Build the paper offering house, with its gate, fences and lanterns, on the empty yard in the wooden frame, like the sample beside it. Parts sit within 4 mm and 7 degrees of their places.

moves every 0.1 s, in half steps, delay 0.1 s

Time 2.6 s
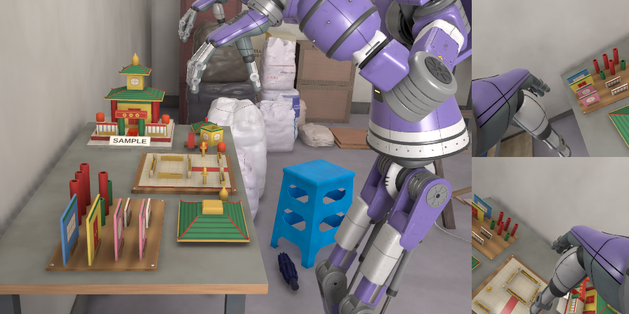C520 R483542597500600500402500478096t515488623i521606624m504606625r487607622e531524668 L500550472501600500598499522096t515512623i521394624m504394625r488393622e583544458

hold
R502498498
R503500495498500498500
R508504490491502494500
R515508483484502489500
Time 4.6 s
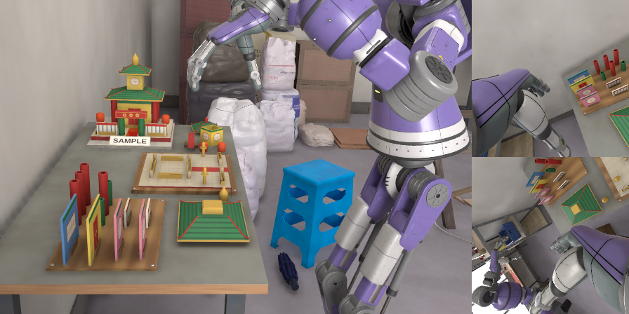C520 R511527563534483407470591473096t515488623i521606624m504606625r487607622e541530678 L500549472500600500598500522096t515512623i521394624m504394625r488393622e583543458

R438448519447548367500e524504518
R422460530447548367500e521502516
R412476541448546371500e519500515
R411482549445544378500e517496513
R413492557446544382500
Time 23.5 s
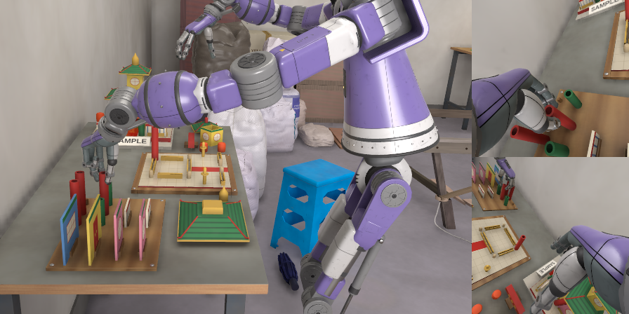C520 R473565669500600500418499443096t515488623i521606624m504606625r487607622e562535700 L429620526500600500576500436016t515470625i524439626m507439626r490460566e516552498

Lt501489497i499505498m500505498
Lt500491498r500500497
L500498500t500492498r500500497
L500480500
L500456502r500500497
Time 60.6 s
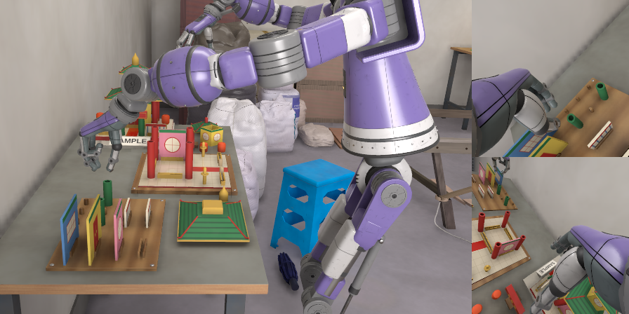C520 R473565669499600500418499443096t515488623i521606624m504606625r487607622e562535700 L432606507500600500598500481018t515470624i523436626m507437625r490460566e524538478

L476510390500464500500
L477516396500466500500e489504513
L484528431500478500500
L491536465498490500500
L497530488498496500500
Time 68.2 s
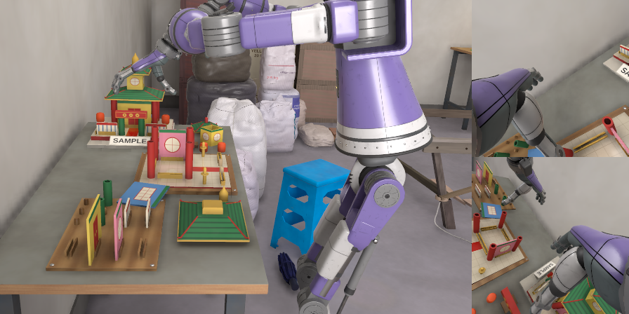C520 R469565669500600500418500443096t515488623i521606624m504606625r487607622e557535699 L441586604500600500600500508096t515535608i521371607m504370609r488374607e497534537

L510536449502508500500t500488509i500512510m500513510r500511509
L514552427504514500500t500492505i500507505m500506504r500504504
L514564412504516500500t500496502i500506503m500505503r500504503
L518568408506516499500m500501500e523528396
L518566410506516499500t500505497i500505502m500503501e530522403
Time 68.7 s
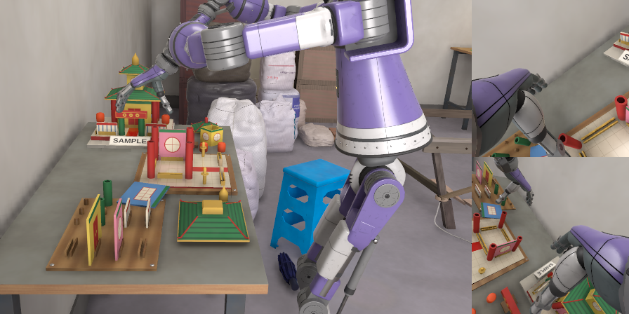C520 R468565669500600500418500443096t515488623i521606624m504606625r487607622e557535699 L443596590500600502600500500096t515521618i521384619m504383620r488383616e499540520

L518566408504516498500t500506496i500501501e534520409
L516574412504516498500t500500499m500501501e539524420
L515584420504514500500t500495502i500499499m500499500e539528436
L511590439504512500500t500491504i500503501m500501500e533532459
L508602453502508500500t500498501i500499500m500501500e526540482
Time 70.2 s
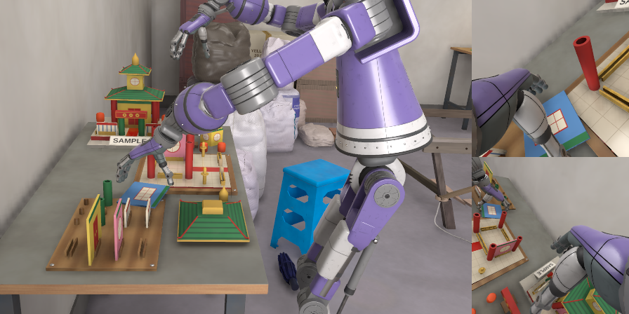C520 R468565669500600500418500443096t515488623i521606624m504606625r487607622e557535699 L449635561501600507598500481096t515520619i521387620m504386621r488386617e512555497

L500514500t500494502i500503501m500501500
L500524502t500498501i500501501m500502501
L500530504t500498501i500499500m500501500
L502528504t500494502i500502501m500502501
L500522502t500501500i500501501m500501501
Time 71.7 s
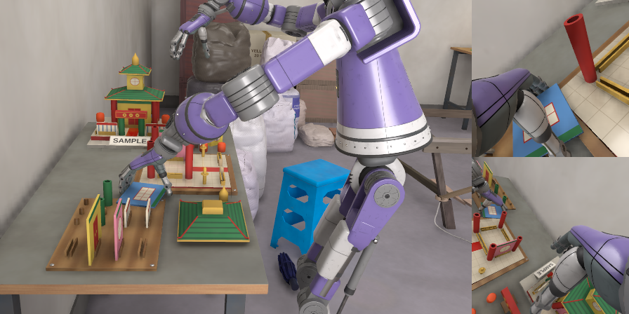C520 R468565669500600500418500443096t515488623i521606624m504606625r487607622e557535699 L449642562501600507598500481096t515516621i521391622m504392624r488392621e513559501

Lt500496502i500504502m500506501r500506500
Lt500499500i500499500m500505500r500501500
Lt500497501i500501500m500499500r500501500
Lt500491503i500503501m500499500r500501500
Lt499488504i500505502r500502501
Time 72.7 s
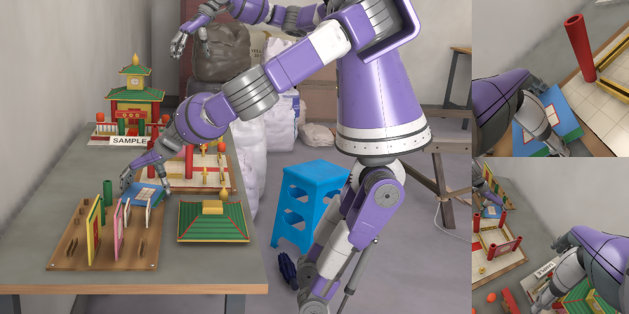C520 R469565669500600500418500443096t515488623i521606624m504606625r487607622e557535699 L449642562502600507598500481096t515512623i521394624m504397625r487397622e513559501

L500486500
L500472500
L498462500e493476487
L500466500
L500478500
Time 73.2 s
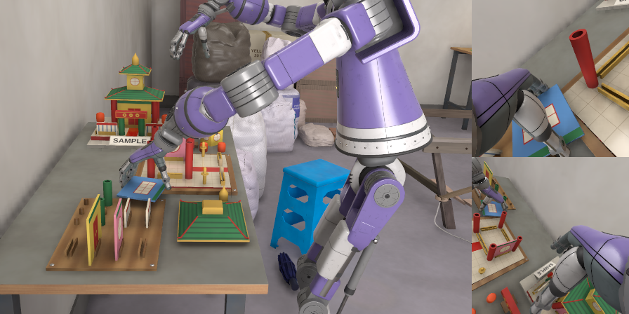C520 R468565669500600500418500443096t515488623i521606624m504606625r487607622e557535699 L449638562501600507598500481096t515512623i521394624m504397625r487397622e512556499

hold
L500498500
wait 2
Rr500499500
Ri501500500m501500500r500480501
Ri502500500m502500500r501448487
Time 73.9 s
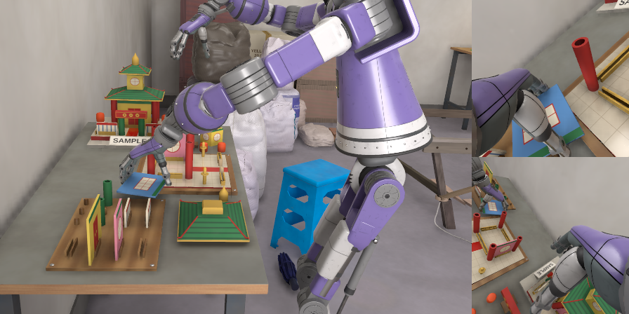C520 R468565669500600500418500443096t515488623i521606624m504606625r487606622e557535699 L449635562501600507598500481096t515512623i521394624m504397625r487397622e512555498

Ri502500500r502437457
Rr502458447
Rr502486460
Rr501498486
Rr500500495
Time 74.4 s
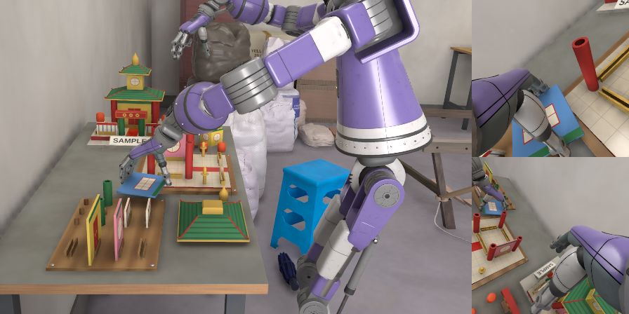C520 R468565669500600500418500443096t515488623i523606624m506606625r490540569e557535699 L449635562501600507598500481096t515512623i521394624m504397625r487397622e512555498

R500500498t500503501i501494501m500497500 L500498500
R501500492500500502500t500508501i501489501m500492500 L500484500
R500502482499500506500t500512501i500486501m500488500 L500464500
R501502468499500510500t500512500i500488500m500488500 L500436500
R504504455499500514500t500511500i500489500m500488500 L500416500
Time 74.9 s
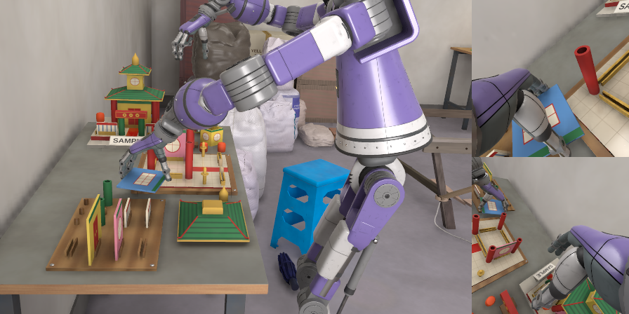C520 R468565666497600499418497443082t515498624i524592626m506597625r490540567e557535699 L449630562501600507598500481096t515512623i521394624m504397625r487397622e512553496

R505504443498502518500t500512500i500489500m500488500 L498402500e490446475
R504506435496502520500t500514500i500488500m500488500 L500398502500498498500e488444479
R504504431496500520500t500512500i500488500m501488500 L497398508503496494500e489446489
R504504429498500520500t500511500i500488500m501488500 L493402517507494487500e486452499
R504506431498500520500t500510500i500487500m500488500 L488420525510490481500
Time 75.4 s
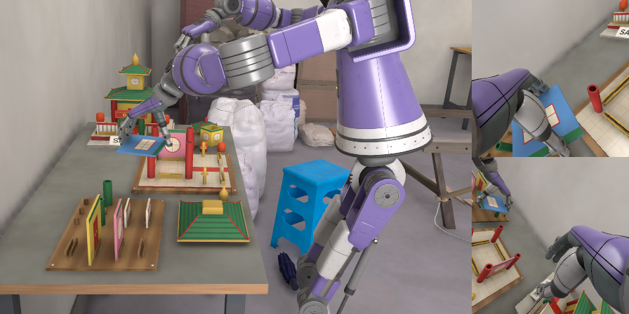C520 R469566651481598497419483444045t515516624i524574626m506578625r490540567e561537700 L448605563503600509599498483096t515512623i521394624m504397625r487397622e510541491

R504510431498500520500t500509500i500494500m500488500 L489444535512488475500
R502506430496502522500t500510500i500495500m500495500 L484458542514486473500t500491503m500503501r500502500
R502506430496502522500t500503500m500495500 L483474540515484471500
R504508429498500522500t500504500 L483480540515484471500
R504506431498500522500t500502499i500497499m500497499r500500499 L485482539516484473500
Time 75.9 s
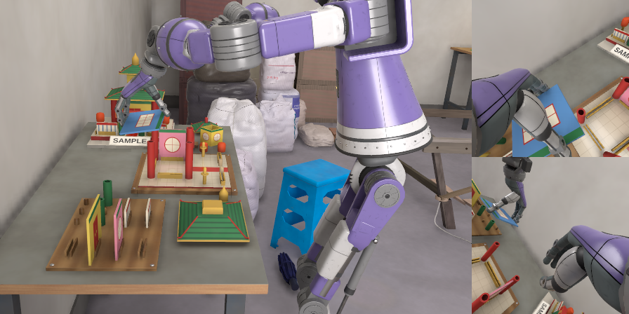C520 R469568633463593496423467445022t515528624i524564626m506565626r490540567e560543698 L446593572524594522597477494096t515513623i521394624m504397626r487397621e504535498

R504506431498500522500t501508498i499495498m500496498r500500498 L488482541516484473500
R504506431498502520500t500501500i500499500m500499500r501500500 L487484539516484473500
R502506430498502520500t500504500i500499500m500498500r500500499 L485484539516484475500
R502506430496502522500t500506498i500498499m500497499r500500497 L485484537514484475500
R504506431496500522500t499498500i500502500m500501500r500500501 L487484537514484473500
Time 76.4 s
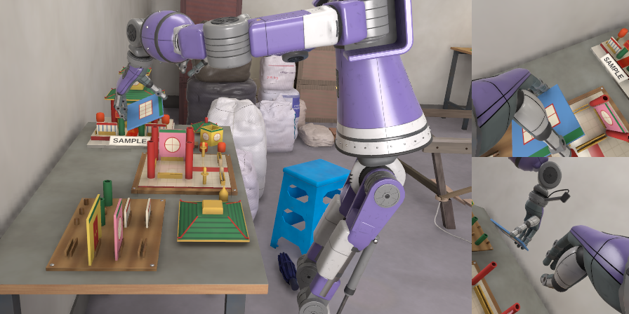C520 R469569615446584494430452447013t516533624i524561625m506561625r490540565e555556691 L443588583541582539589454502096t515513623i521394624m504397626r487397621e500535510

R504508431498500522500 L487484537514486475500
R502508432498500522500r500500502 L490490529512488481500
R502508430498502522500t500498501e493560438 L494492521509492487500
R502508432498502522500 L499496508503496494500
R500510432498502520500
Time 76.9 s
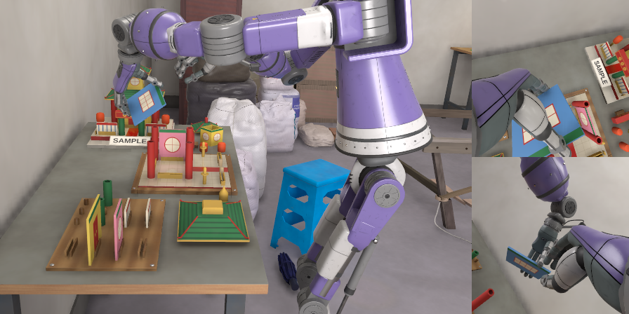C520 R469570597431572493441438449018t515530624i524563625m506563625r490540566e553573677 L441584591551569552579439505096t515513623i521394624m504397626r487397621e497535522

R491516439498500518500
R482520449499500516500
R475526464499500512500
R472526476
R473522486
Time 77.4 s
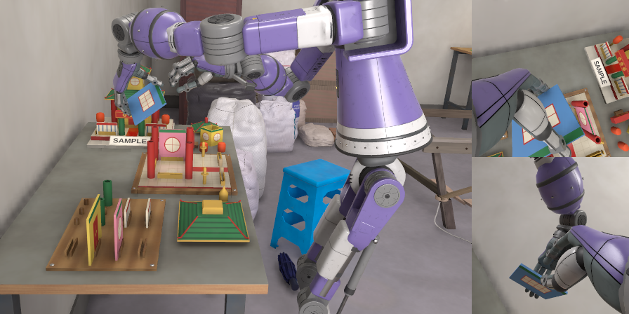C520 R466574584422562492449430450018t515530624i524563625m506563625r490540566e553584662 L441584591551569552579439505096t515513623i521394624m504397626r487397621e497535523

R479514494500500502500
R490508499
Lt499490503r501503501
hold
hold
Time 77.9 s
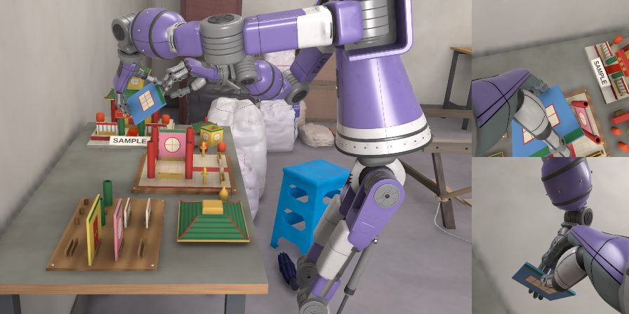C520 R462577583421561492450429450018t515530624i524563625m506563625r490540566e553585659 L441584591551569552579439505096t515513623i521394624m504397626r487397621e497535522

R492506499498500500500t500502500i500498500m500498500
R482512498498502502500t501504499i500499500m500499500
R476518496498502502500t501511497i499496499m500496499r500500498
R474520496t500502500i500500501m499500500r500500501
R476518498t500506498i500497499m500497499r500500499
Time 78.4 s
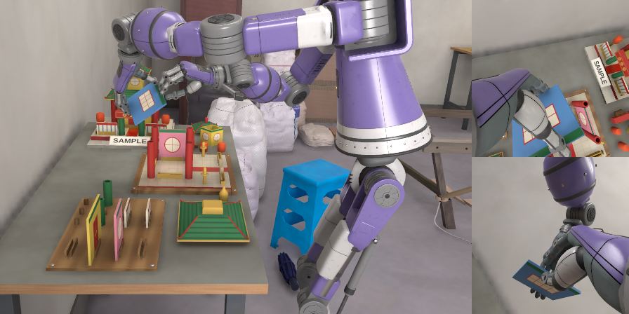C520 R459579582421560492450428451011t515535623i523561625m506561625r490540565e553586656 L441584591551569552579439505096t515513623i521395624m504397626r488397622e497535522

R482512500t499495502i501500501m500501501r500500501 Lt500490503r500502500
R492506499
hold
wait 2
Rt500506500i500494500m500495500
hold
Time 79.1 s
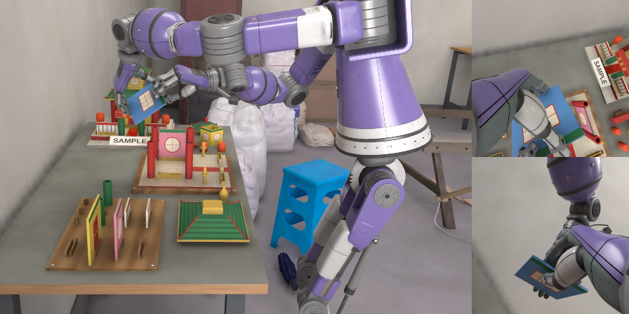C520 R455582582420560492450428451013t515533625i524561626m506561625r490540566e552587655 L441584591551569552579439505096t515513623i521395624m504397626r488397621e497535522

Rt500506500i500493500m500495500
Rt500506500i499494499m500495500
Rt500501500i499498499m500495500
Rt501504499i499496499m500499500
Rt501510496i499494498m500498498r500500499 L500500500500500498500m500503500r500503501
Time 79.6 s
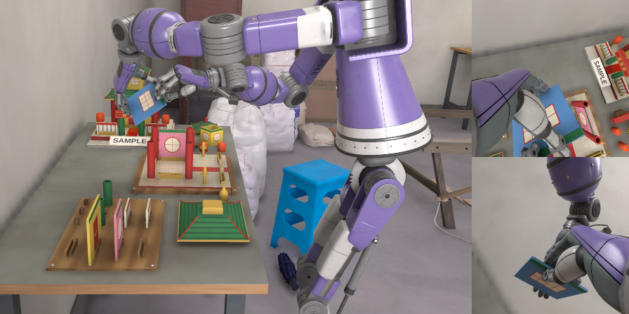C520 R455582582420560492450428451002t514537626i524554626m506555626r490540566e552587655 L441584591551569552579439505096t515512623i521394624m504397626r488397621e497535522

Rt502516495i499492498m499496497r500500497
Rt502518493i498491496m499494496
Rr500500497
Rr500500497 Lt500495501i500502501m500501500r500501500
Ri497491497 Lt500499500i500499500m500500501r500499500
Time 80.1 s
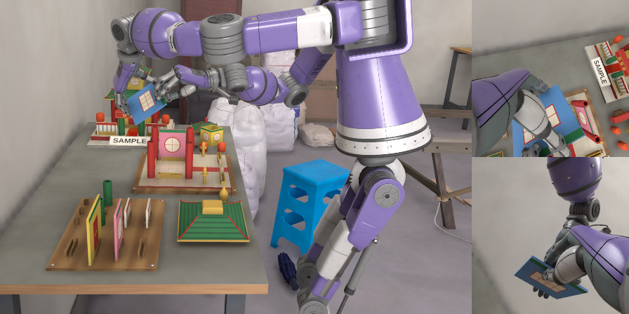C520 R455582582420560492450428451000t515539625i525554626m506554625r490540563e552587655 L441584591551569552578438505096t515512623i521395624m504397626r488397622e497535523

Rt501516494r500500497 Lt500501500m500499500
Lt500501500i500498499m500498500r500498500
Rr500501497 Lt500502499i500497498m500498499r500498500
Lt500502499m500497499r500497500
Lt500508495i500492495m500491495r500490495
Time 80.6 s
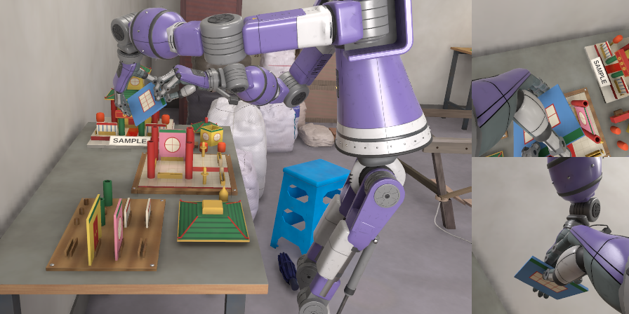C520 R455582582421560492450428451000t514539624i524554626m506555625r490541559e552587655 L441584591551569552578438505096t515515622i521392623m504395626r487395621e497535523

Rr500501498 Lt500506496m500491495
Li500496498m500493496r500493496
hold
Lt500500499
Lt500500499m500499500
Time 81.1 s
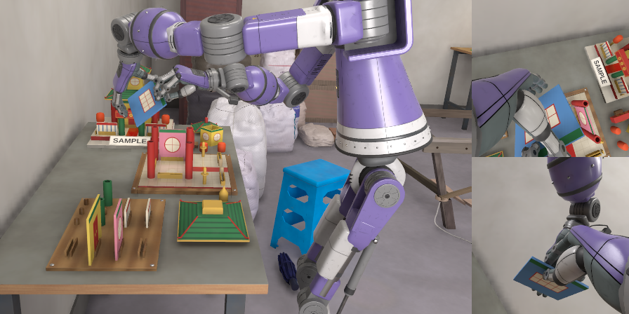C520 R455582582420560492450428451000t514539624i524554626m506555625r490542556e552587655 L441584591551569552578438505096t515521619i521385619m504385620r487385617e497535523

hold
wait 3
L496496496
L489486489
L478472480
L469458469
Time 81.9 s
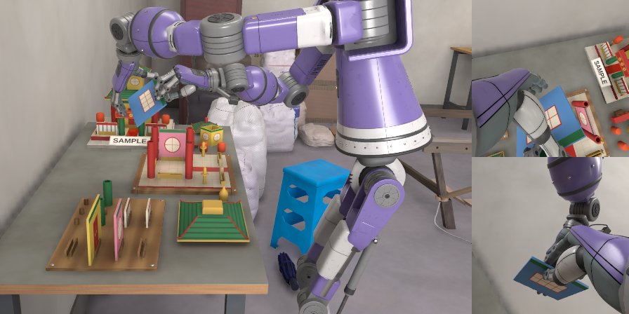C520 R455582582420560492450428451000t514539624i524554626m506555625r490542556e552587655 L441584591551569552578438505096t515521618i521386619m504384620r487385617e497534523

L469456469
L474464474
L482478483
hold
hold
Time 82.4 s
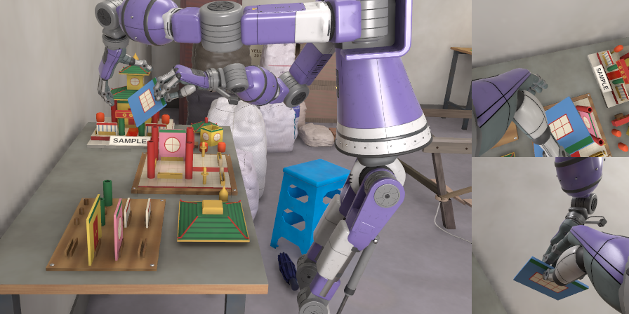C520 R455582582420560492450428451000t514539624i524554626m506555625r490542556e552587655 L434574584551569552578438505096t515521618i521386619m504384620r487385617e496528527

hold
L500500500
Lt500499501i500501501m500501500r500501500
Lt500497502i501504502m501503501r500522503
Lt500493504i502507504m502506503r501559490
Lt500491504i502508504m502507504r502568465
Lt500492504m501506504r502548450
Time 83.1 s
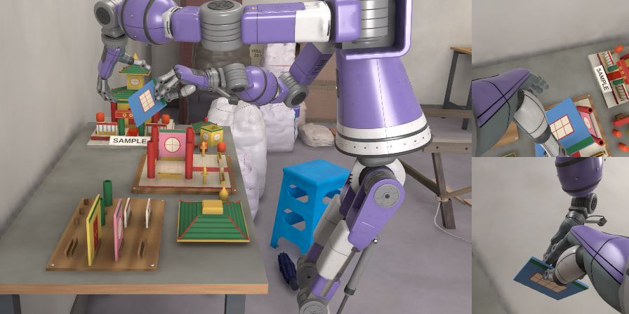C520 R455582582420560492450428451000t514539624i524554626m506555625r490542556e552587655 L433574584551569552578438505096t515518620i522389621m505387622r488412619e496528527

Lt500496502i501503501r502519463
Lt500500501
Lr501501494
L500496500t500497501i500507501m500503500r500500496
L502482500t500491502i500513502m500509500
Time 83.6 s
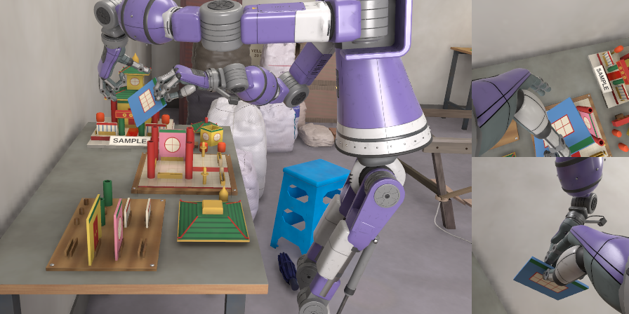C520 R455582582420560492450428451000t514539624i524554626m506555625r490542556e552587655 L433574584551569552578438505096t515513623i524395624m506393625r490460569e496528527

L504462498500502502500t500486502i500515501m500512500
L515440489499510508500t500488500i500513500m500512500e502470460
R500500500 L528432477497518514500t500491500i500510500m500512500
R496500502497504494500 L540450470496526518500t500491499i500512500m500512500
R491502507497508486500 L545476468496530520500t500489500i500512500m500512500
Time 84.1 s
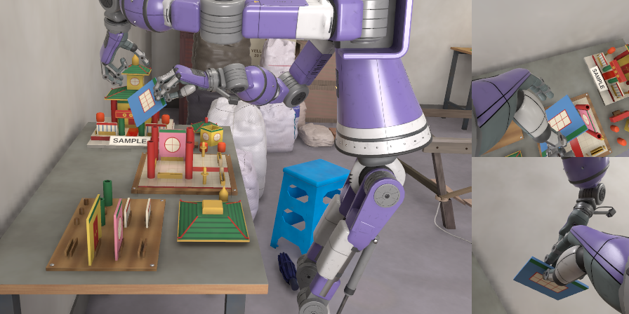C520 R455582582420560492450428451000t514539624i524554626m506555625r490542556e552586655 L436563581550572548582443501070t515497625i524414625m506409625r490460566e496523519

R485502513496512478500e470484503 L547490466496532522500t500489500i500512500m500512500
R482504520493516470500 L547492466496532522500t500489500i500512500m500512500
R480504522493518466500 L547492466496532522500t500490500i500511500m500512500
R478504522493518466500 L549492466496532522500t500490500i500506500m500512500
R478502522493518466500 L549494466496530520500t500490500i500504500m500506500
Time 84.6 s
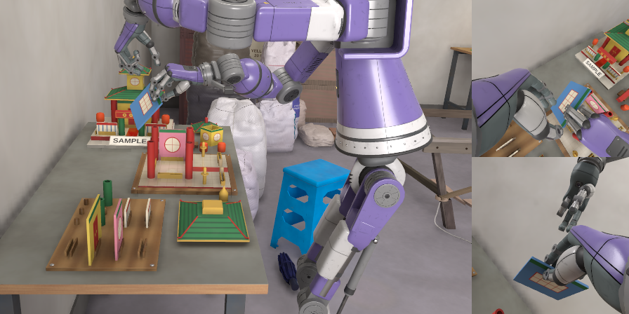C520 R452584586434575497432438461000t514539624i524554626m506555625r490542556e545583654 L448559572545584531589460479036t515481625i524433626m506428626r490460566e502524501

R478504522491520465500 L549494466496530520500t500497500
R476504522493520464500 L549494466496532522500t501497499i500504499m500503499r500500499e533496443
R476504520493518466500 L549492466496532522500t500498500i500501500m500502500
R476504522493518466500 L549492466496532520500t500497499i500501499m500501499
R478506524491520465500 L551492465496532520500t500494499i500502499m500502499r500499498
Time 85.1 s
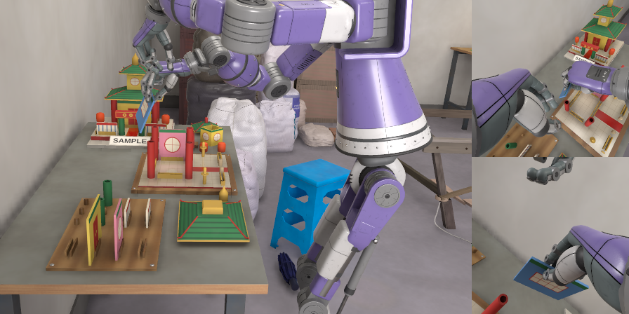C520 R447585592459591500411460478000t514539624i524554626m506555625r490542556e536579649 L460558563533593517587477456021t515473624i524438625m506436625r490460566e510524485

R478506524493520466500 L549494466496530520500t500499500i500499500m501500500r500500501
R478512524493518466500 L549494466496530522500t500497500i500501500m500502500r500499500
R480538520493516470500 L549494466496530522500t501494499i499502500m500503500r500500497
R483568516494514476500 L549496466496532520500t500500501i500499500m500500501r500500501
R491594509497508486500 L549506464496532520500t500502501
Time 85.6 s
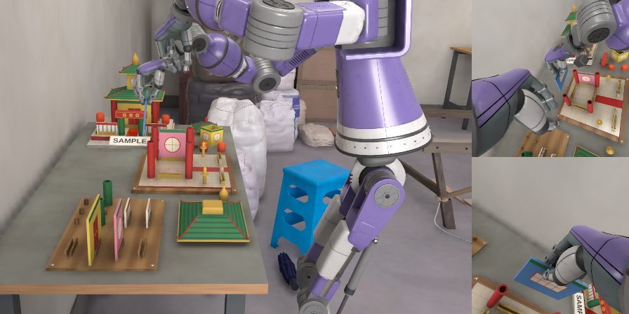C520 R442590597487599498401487495000t514539624i524553626m506555625r490542556e527573643 L472556553517598506575491434014t515468624i524439625m506438625r490459565e521524473

R496600504e522520498 L547520466496530520500
R500590502 L542556470496524518500m500499500
R500562500 L530586479497518512500
R500534500 L517608486499510506500
L506602495500504502500
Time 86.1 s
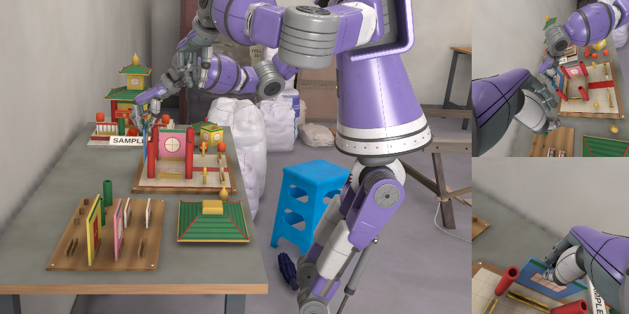C520 R441611599494600497400494499000t514539624i524553626m506555625r490542556e531577641 L483567545501600500558499419017t515469625i524437625m506437626r490460566e535527463

R500500500 L500582500
R500500500 L500558500
L500530500e500502500
hold
hold
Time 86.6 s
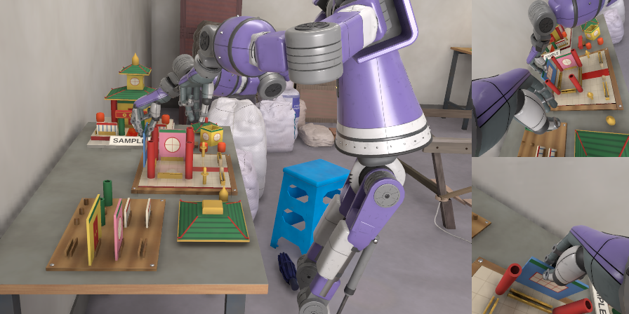C520 R441613599493600497400493499000t514539624i524553626m506555625r490542556e532578641 L483585545500600500557500418017t515469625i524437625m506437626r490460567e537532463

L500500500
hold
R508502499
R516502501
R520504502502502500500
R520504502
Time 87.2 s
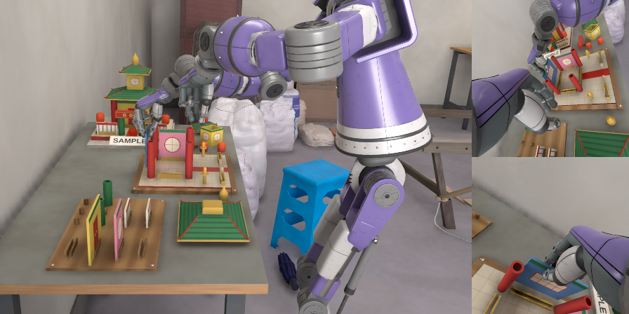C520 R443613599493600497400493499000t514539624i524553626m506555625r490542556e533578642 L483585545500600500557500418017t515469625i524437625m506437626r490460567e537531463

R516504503
R512504501
R508508501
R502512500
R500518500
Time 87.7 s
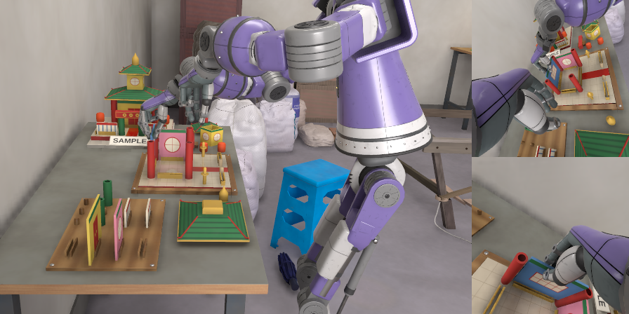C520 R446614599493600498400493499000t514539624i524553626m506555625r490542556e535580643 L483585545500600500557500418017t515469625i524437625m506437626r490460567e537531463

R500520498
R500520500
R500518500
hold
hold
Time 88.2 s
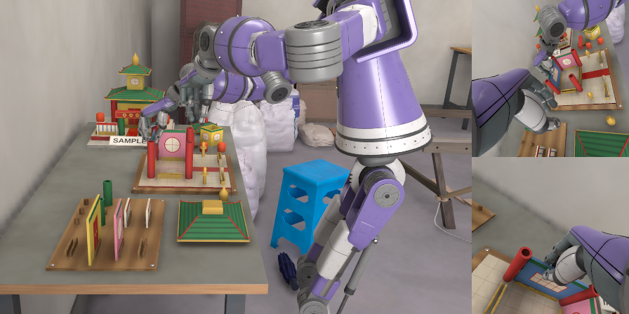C520 R446619599493600498400493499000t514539624i524553626m506555625r490542556e536581642 L483585545500600500557500418017t515469625i524437625m506437626r490460567e537531463

hold
Rt502511496i499493497m500495498r500501500
Rt501504499i500498499m500498499
R500500500t500499500i500501500m500501500r500499500
Rt500499500i499502500m500502500r500499500
Rt500498500i499502500m500502500
Rt500498500i500502500m500502500
Rt500495500i500506500m500505500r500500502
Rt501493500i500509500m500508500r500499505
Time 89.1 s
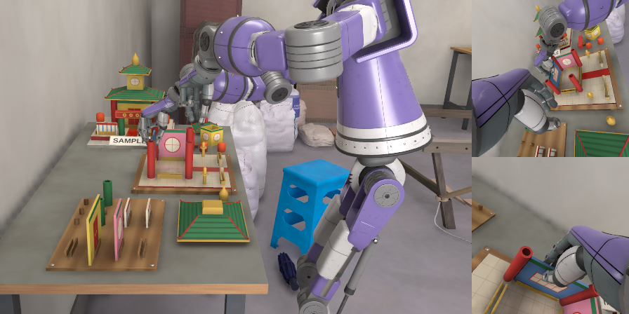C520 R446619599493600498400493499005t514537625i524556626m506557625r490542556e536581642 L483585545500600500557500418017t515469625i524437625m506437626r490460567e537531463

Rm500505500r500499507
Ri500504499
R500498500r500499505 L500502498
R500482502 L493506489500496500500
R500462504 L486512475500488500500
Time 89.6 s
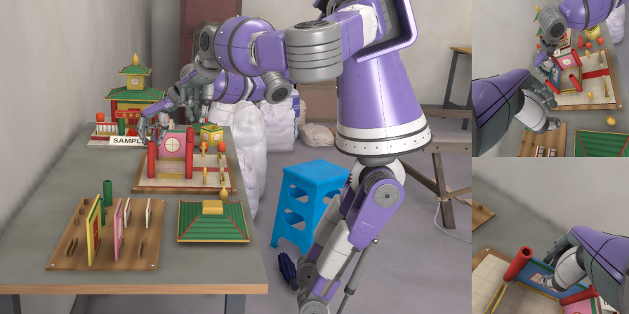C520 R446619599493600498400493499019t515530625i524564625m506564625r490540563e536581642 L483585545500600500557500418017t515469625i524437625m506437626r490460567e537531462

R508440525500494498500r500500501 L474520456500478500500
R520430550502488498500 L465528439500470500500
R529428576502482498500 L458532429500464500500
R534432591502478498500e518472595 L455534426500462500500
R535436597502476496500 L455536426500462500500
